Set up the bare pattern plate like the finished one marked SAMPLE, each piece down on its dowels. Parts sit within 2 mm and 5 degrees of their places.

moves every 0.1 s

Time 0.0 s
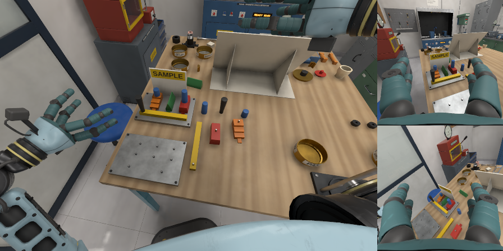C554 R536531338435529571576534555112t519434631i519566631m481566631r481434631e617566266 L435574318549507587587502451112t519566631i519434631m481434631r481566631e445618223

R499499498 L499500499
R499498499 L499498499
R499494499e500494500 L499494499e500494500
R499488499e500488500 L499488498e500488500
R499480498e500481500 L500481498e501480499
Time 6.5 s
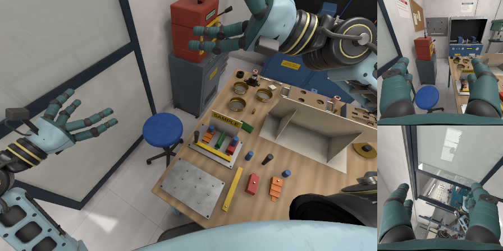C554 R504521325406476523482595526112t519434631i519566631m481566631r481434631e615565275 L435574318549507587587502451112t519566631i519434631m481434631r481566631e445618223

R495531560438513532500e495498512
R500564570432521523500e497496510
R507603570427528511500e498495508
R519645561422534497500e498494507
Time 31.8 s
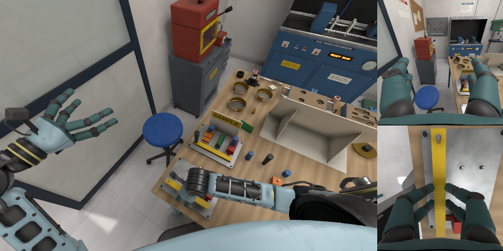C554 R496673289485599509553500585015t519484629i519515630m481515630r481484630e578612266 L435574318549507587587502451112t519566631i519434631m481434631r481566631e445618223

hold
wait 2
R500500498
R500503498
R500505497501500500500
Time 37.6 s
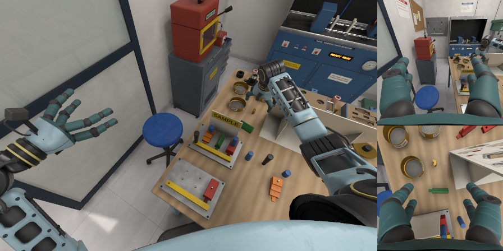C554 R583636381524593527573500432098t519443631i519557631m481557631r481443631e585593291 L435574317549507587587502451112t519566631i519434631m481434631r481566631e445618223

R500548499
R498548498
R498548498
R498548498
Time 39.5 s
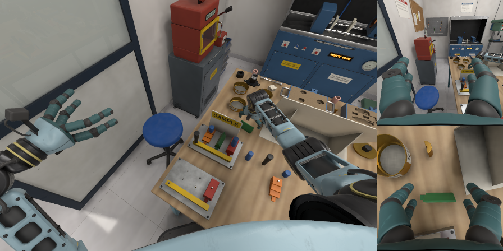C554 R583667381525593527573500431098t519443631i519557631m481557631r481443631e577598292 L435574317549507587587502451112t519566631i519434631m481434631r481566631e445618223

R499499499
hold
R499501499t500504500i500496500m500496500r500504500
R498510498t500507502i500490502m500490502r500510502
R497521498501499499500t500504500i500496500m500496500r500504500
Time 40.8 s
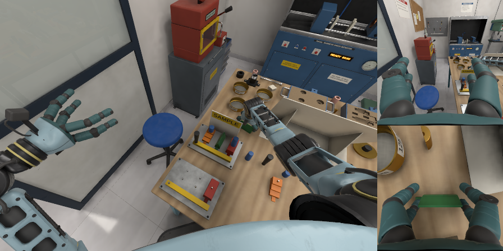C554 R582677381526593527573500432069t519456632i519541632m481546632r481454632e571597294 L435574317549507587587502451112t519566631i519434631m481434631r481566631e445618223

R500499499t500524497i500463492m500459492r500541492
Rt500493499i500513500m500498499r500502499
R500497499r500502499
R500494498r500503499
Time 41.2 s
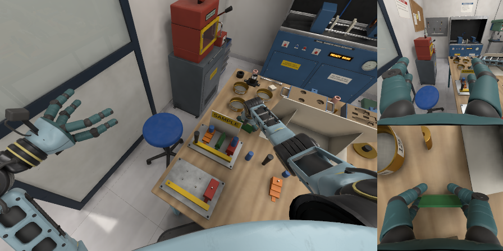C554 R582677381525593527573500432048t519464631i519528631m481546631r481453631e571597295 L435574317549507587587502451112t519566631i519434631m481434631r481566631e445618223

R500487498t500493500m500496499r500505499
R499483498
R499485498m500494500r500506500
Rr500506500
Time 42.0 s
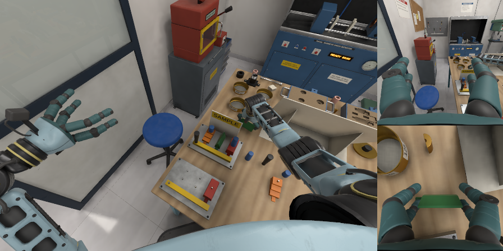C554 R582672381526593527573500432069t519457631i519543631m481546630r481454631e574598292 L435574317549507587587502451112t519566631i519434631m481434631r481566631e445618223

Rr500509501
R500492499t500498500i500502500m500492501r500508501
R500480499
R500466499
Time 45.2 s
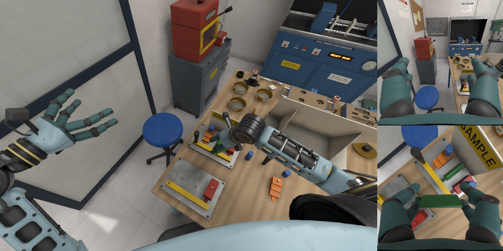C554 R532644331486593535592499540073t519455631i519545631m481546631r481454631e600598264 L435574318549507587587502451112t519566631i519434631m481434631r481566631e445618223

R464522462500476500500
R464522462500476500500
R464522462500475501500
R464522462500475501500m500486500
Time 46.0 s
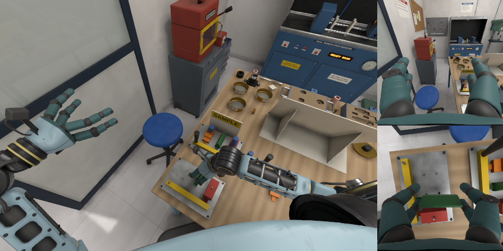C554 R509659307470593523559499581073t519455631i519545631m481546631r481455631e594604261 L435574318549507587587502451112t519566631i519434631m481434631r481566631e445618223

R486528485500491501500m500485499
R493523492
R498515496r500515500
R500507498500499500500
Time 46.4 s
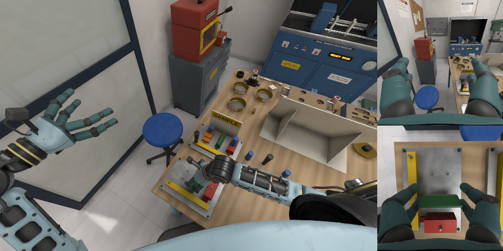C554 R505667303468592520552500585073t519455631i519545631m481546631r481454631e591606260 L435574318549507587587502451112t519566631i519434631m481434631r481566631e445618223

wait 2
Rm500485499
hold
Rr500516500
hold
R500501500
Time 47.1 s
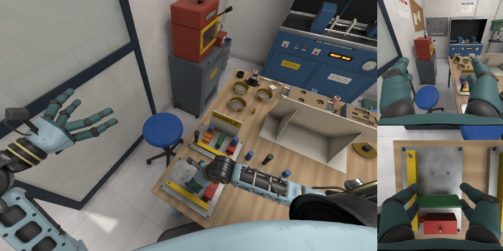C554 R505668303468593520552500586073t519455631i519545631m481545631r481454631e591606260 L435574318549507587587502451112t519566631i519434631m481434631r481566631e445618223

R500503502
R499505501m500484500
R499506500r500517500
R499507499
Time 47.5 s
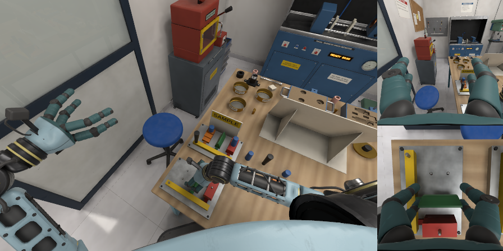C554 R505670304468593520552500586073t519455631i519545631m481546631r481455631e591606260 L435574318549507587587502451112t519566631i519434631m481434631r481566631e445618223

R500507498
R500507498
R500507499r500517499
R500507499e499500503
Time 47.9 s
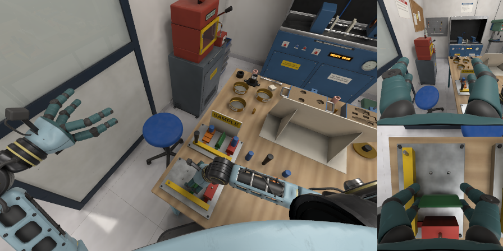C554 R505672304468593520552500586073t519455631i519545631m481546631r481455631e590607260 L435574318549507587587502451112t519566631i519434631m481434631r481566631e445618223

R500506499
R500504499m500483499
hold
hold
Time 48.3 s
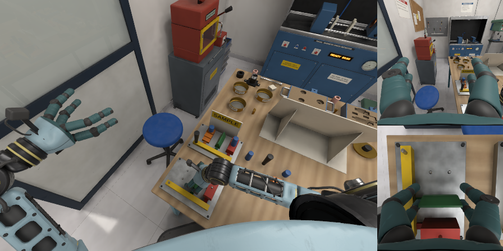C554 R505674304468593520552500586073t519455631i519545631m481546631r481455631e590607260 L435574318549507587587502451112t519566631i519434631m481434631r481566631e445618223

Rm500482499
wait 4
R501501500500500500500
Rm500481499
hold
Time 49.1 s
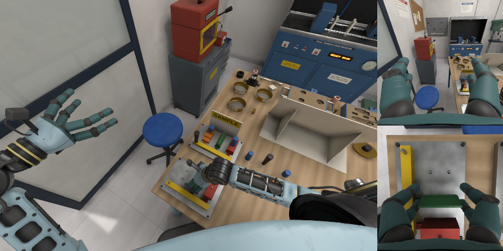C554 R505674304468593519552500586073t519455631i519545631m481545631r481454631e590607260 L435574318549507587587502451112t519566631i519434631m481434631r481566631e445618224

Rr500518499
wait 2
R500500499t500490500i500510500m500492502r500508502
Rm500494502r500506502
Ri500509500m500496503r500504502
R500500499m500498502r500503502
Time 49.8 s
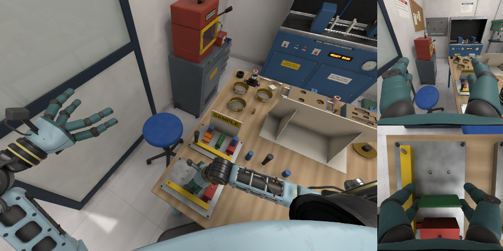C554 R505674304468593519552500586090t519446631i519553631m481546632r481453632e590607260 L435574318549507587587502451112t519566631i519434631m481434631r481566631e445618224

Rm500499501r500501501
Rm500501500r500500501
Rm500502500r500499500
Rm500504499r500498499
Rm500506499r500496499
Rm500506498r500494498
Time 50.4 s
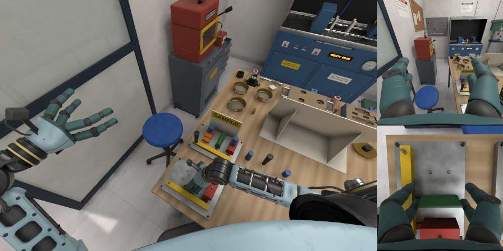C554 R505674304468593520552500586092t519446631i519554631m481551632r481450632e590607260 L435574318549507587587502451112t519566631i519434631m481434631r481566631e445618223

Rm500505499
Rr500496499
Rm500502499
R500494499
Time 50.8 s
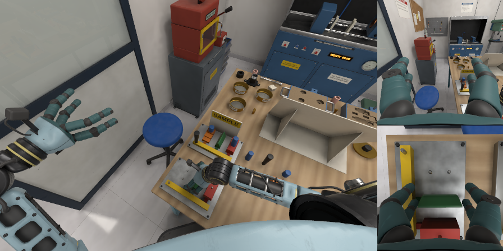C554 R505674304468593520552500586092t519446631i519554631m481554631r481446631e590607260 L435574318549507587587502451112t519566631i519434631m481434631r481566631e445618223

R501483499
R504470501500502500500
R512460503500504501500
R524461507501508502500t500511500i500490500m500489500r500510500
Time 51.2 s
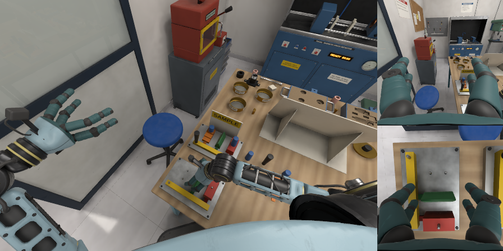C554 R507664305468592521554500584092t519446631i519554631m481555631r481446631e593605261 L435574318549507587587502451112t519566631i519434631m481434631r481566631e445618223

R540470512502514502500t500512500i500489500m500487500r500512500
R552481516503518503500t500512500i500489500m500487500
R559488519503521503500t500505500i500489500m500489500r500511500e541458491
R562491520504521503500t500505500i500496500m500495500r500504500
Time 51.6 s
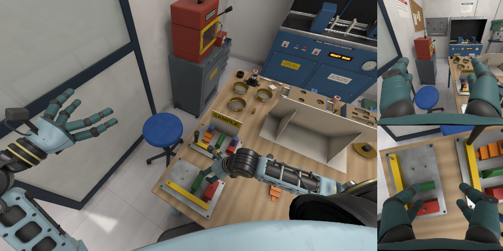C554 R524658310470591529570500572067t519458631i519542631m481541631r481458631e604595258 L435574318549507587587502451112t519566631i519434631m481434631r481566631e445618223

R563491520504522503500t500505500i500496500m500495500r500505500
R563491520504522503500t500501500i500499500m500499500r500501500
R562491520504522502500t500505499i500490499m500490499r500510499
R561492520505521502500t500502500i500497500m500499500r500502500
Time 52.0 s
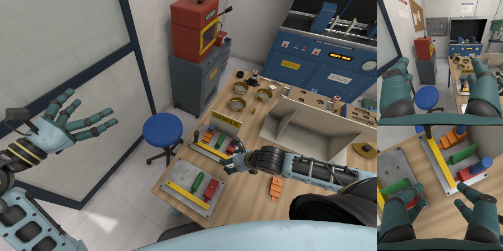C554 R545655317475588540585501552058t519462631i519537631m481535631r481464631e615577256 L435574318549507587587502451112t519566631i519434631m481434631r481566631e445618223

R558492519505521502500t500506500i500494500m500493500r500507500e515459494
R553492517505519502500t500500501i500502500m500503500r500498500e508479479
R544493514504516501500e503497468
R534495509503512500500i500502500e499507468
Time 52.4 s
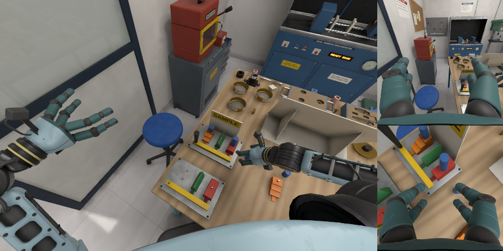C554 R561653323481586548594501534056t519464631i519536631m481536631r481464631e619567252 L435574318549507587587502451112t519566631i519434631m481434631r481566631e445618223

R521497504e498508477
hold
hold
hold
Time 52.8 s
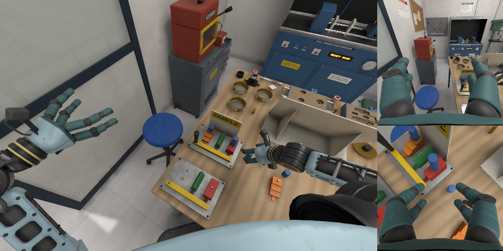C554 R565652324484585550595500530057t519464632i519537631m481537631r481463631e619569246 L435574318549507587587502451112t519566631i519434631m481434631r481566631e445618224

hold
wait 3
R498499499
hold
hold
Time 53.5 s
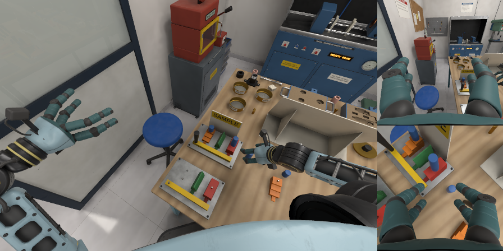C554 R565652324484585550595500530057t519464632i519537631m481537631r481463631e619570246 L435574318549507587587502451112t519566631i519434631m481434631r481566631e445618223

hold
hold
B495504500
B487513500
B477523500
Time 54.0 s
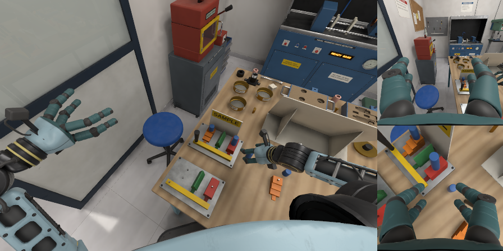C555 R564653323484585549595501530057t519464632i519537631m481537631r481463631e617569244 L435574317549508587587502451112t519566631i519434631m481434631r481566631e444618221

B468531501
B461537501
B458541501
B457542501
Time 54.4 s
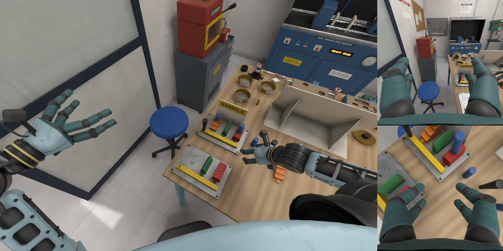C554 R565652324484585550595500530057t519464632i519537631m481537631r481463631e619570246 L435574317549507587587502451112t519566631i519434631m481434631r481566631e445618223

B458540501
R501501502 B462536500
B468531500
B476523500
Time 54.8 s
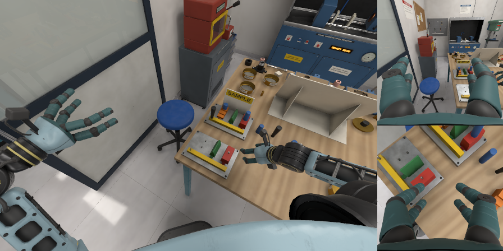C554 R565652325484585550595500530057t519464632i519537631m481537631r481463631e619570247 L435574318549507587587502451112t519566631i519434631m481434631r481566631e446618225

B485514500
hold
hold
hold
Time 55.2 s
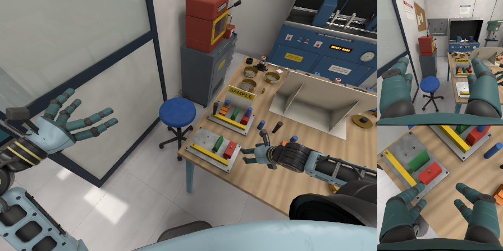C554 R565652325484585550595500530057t519464632i519537631m481537631r481463631e619570247 L435574318549507587587502451112t519566631i519434631m481434631r481566631e446618225

hold
hold
hold
R509501501501504500500e498506491
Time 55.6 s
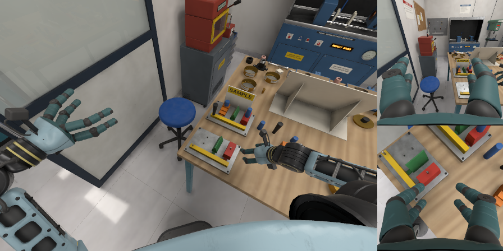C554 R565652324484585550595500530057t519464632i519537631m481537631r481463631e619570246 L435574318549507587587502451112t519566631i519434631m481434631r481566631e445618223

R522505508502508500500e495512483
R538509515503513501500
R548511518504517501500
R555513519505520500500
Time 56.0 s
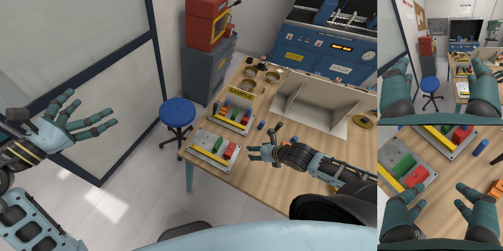C554 R575655328489584554598501518057t519464632i519537631m481537631r481463631e617574241 L435574318549507587587502451112t519566631i519434631m481434631r481566631e445618223

R558513520505521500500e492517489
R559514520505521499500e492518494
R560514521505522499500e491519499
R560514522505522499500e490521502
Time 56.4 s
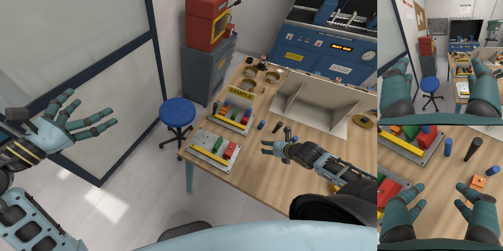C554 R595659335503581559600500495057t519464632i519537631m481537631r481463631e614579239 L435574318549507587587502451112t519566631i519434631m481434631r481566631e445618224

R559513522505522499500e488523505
R558513521505521498500e487524509
R555512520505520498500e487524512
R545510516504517498500e488520512
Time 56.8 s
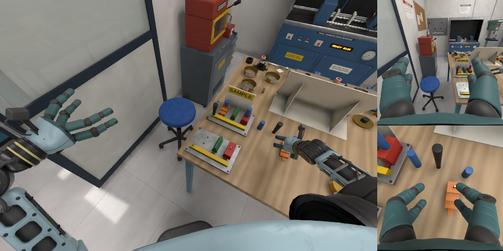C554 R614664343517578561596500472057t519464632i519537631m481537631r481463631e611586241 L435574318549507587587502451112t519566631i519434631m481434631r481566631e445618223

R533508512503513498500e490516510
R521504507502509498500e493510507
Re496506504
hold
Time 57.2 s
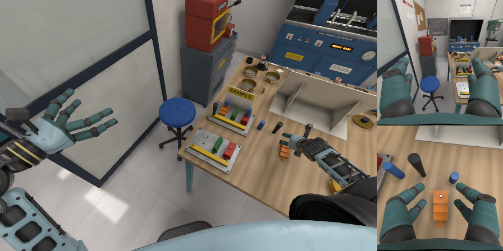C554 R623666346526576560592500461057t519464632i519537631m481537631r481463631e608590244 L435574318549507587587502451112t519566631i519434631m481434631r481566631e445618223

R501499499
hold
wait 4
R500498500
hold
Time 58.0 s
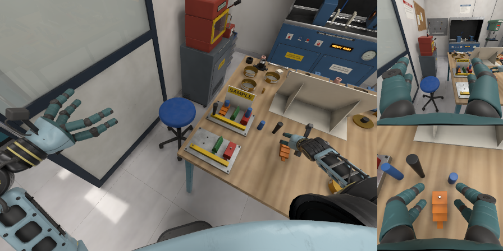C554 R624666346527576560592499460057t519464632i519537631m481537631r481463631e608590244 L435574318549507587587502451112t519566631i519434631m481434631r481566631e445618223

hold
hold
hold
R498507498t500501500i500498500m500498501r500502500
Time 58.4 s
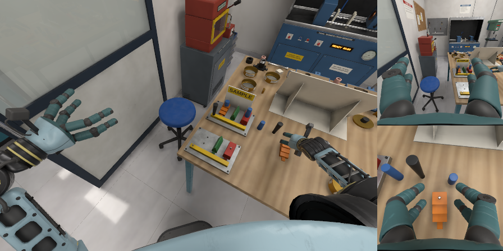C554 R624666346527575560592499460057t519464632i519537631m481537631r481463631e608590245 L435574318549507587587502451112t519566631i519434631m481434631r481566631e445618223

R497516498500500501500t500503500i500496500m500496501r500504500
R497523498t500506499i500491499m500491499r500509499
R498525499t500505500i500496500m500496500r500504500
R499523499t500502500
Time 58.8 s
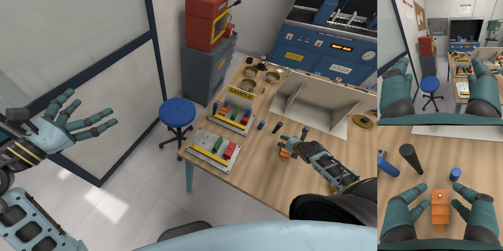C554 R624674346526576560592500460046t519469631i519531631m481531631r481469631e606594246 L435574318549507587587502451112t519566631i519434631m481434631r481566631e445618223

R499519498t500509499i500488498m500488498r500512498
R499512498t500501500i500499500m500499500r500501500
Rt500507498i500490498m500490498r500510498
Rt500497500i500504501m500503501r500497501
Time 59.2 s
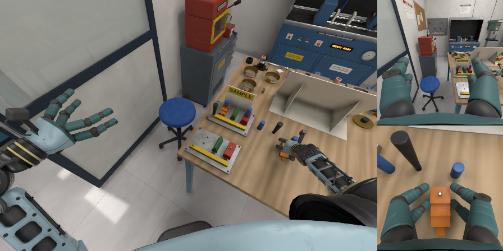C554 R623678346526576560592500460035t519474630i519525630m481527630r481473630e603596247 L435574318549507587587502451112t519566631i519434631m481434631r481566631e445618223

Rt500504501i500497501m500501501r500500501
Rt500505500i500493499m500492499r500508499
Rt500515496i500477493m500476493r500523493
R499499499t500523491i500466484m500463484r500536484
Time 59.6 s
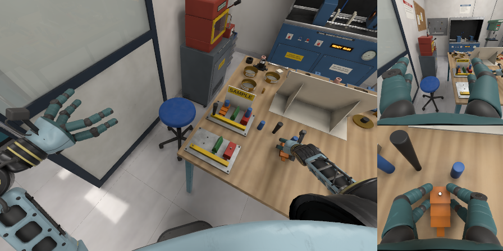C554 R624678346526576560592500460015t519482629i519514628m481525631r481475631e603596248 L435574318549507587587502451112t519566631i519434631m481434631r481566631e445618223

Rt500515494i500476489m500469488r500530488
R499496499t500490503i500515505m500498500r500502500
R499493499t500486505
R499487499r500503501
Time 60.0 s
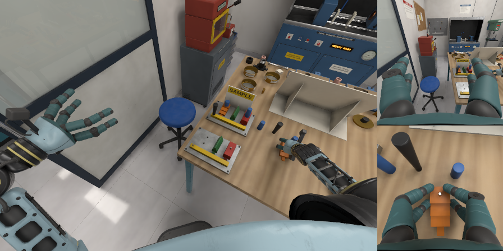C554 R623677346526576560592500460021t519479630i519517629m481526631r481473631e603596247 L435574318549507587587502451112t519566631i519434631m481434631r481566631e445618223

R499483499t500495502m500496500r500505500
R499486498m500495500r500506500
R499491499m500494499
Rr500507499
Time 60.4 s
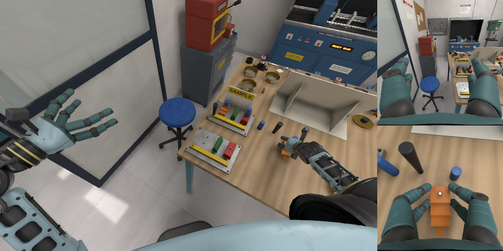C554 R623673346526576560592500460030t519477631i519523631m481527632r481474632e605594246 L435574318549507587587502451112t519566631i519434631m481434631r481566631e445618223

Rm500493499
Rm500492498
Rr500508498
R499491498t500498500i500502500m500493498r500507498e506494498
R499479498e510487495
